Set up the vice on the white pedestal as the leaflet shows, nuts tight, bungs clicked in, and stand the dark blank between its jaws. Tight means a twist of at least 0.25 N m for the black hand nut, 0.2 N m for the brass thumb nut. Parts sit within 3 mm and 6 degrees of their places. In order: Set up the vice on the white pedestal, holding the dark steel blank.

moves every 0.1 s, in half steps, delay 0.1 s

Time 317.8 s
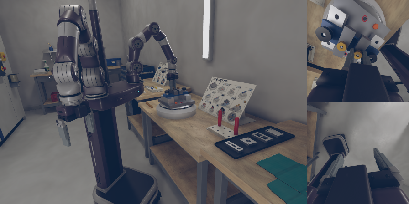C518 R431575390500600501451501413094e425468438 L538585595501600500419501441024e503470578

L497498503500622500500
L499498503500620500500
L499498503500620500500
L499498503500622500500
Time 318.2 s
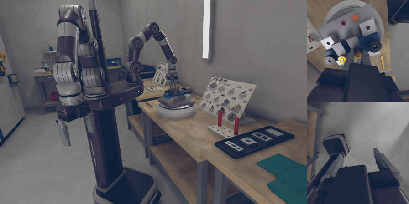C518 R431575390500600501451501413094e425468438 L538585595500600500404500526024e503470578

L499498503500594500500
L499498503502546499500
hold
L499498503500502500500
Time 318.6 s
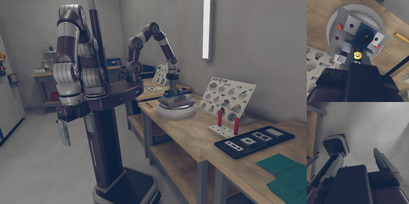C518 R431575390500600501451501413094e425468438 L538585595500600500439500579024e503470578

hold
hold
hold
L499498503500500500510
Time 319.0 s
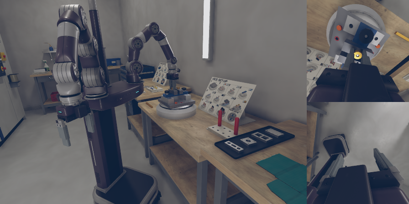C518 R431575390500600501451501413094e425468438 L538585595500600500440500580024e503470578

hold
hold
hold
L500500500500472500500
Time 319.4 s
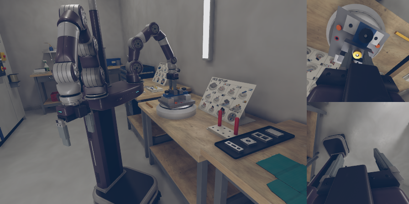C518 R431575390500600501451501413094e425468438 L538584596500600500440500580034e503470578

L500500500500424500500
L498500501500392500500
L498498501500382500500
L500498500500380500500
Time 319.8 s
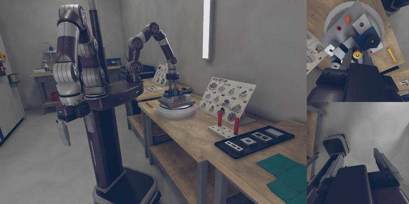C518 R431575390500600501451501413094e425468438 L538585596500600500406500534034e503470578

L500498500500380500500
L498500501500380500500
L498500501500378500500
L498500501500378500500
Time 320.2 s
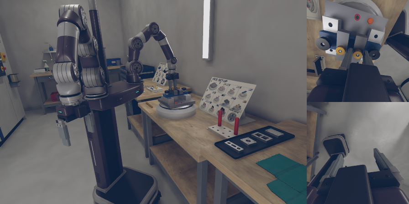C518 R431575390500600501451501413094e425468438 L538585596501600500415501447034e503470578

L500498500500380500500
L500498500500380500500
L500498500500378500500
L498500501500380500500
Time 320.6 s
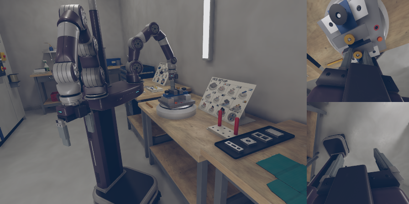C518 R431575390500600501451501413094e425468438 L538585595501600501489501401034e503470578

L498500501500380500500
L498498501500380500500
L500498500500380500500
L501500502499380498500
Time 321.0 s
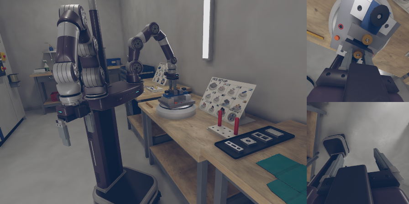C518 R431575390500600501451501413094e425468438 L538585595500600501571501429034e503470578

L501500502499380498500
L498498501500380500500
L498498501500380500500
L500500500500380500500
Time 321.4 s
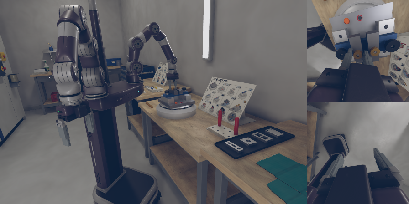C518 R431575390500600501451501413094e425468438 L538585596500600501599500511034e503470578

L500500500500380500500
L498498501500406500466
L498498501502454499500
hold
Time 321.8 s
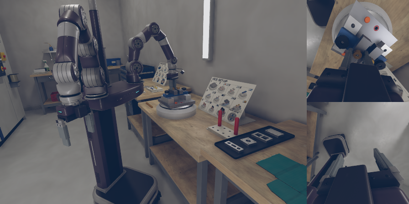C518 R431575390500600501451501413094e425468438 L538585596500600500565500576024e503470578

hold
L500500500499528498500
L500500500499576498500
L500500500500610500500
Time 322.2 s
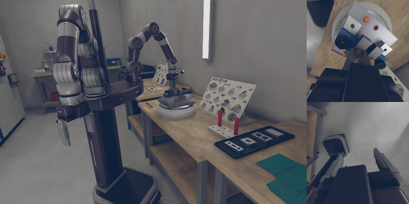C518 R431575390500600501451501413094e425468438 L538585596501600500575499566024e503470578

L500500500500618500500
L500500500500620500500
L498500501500620500500
L498500501500620500500
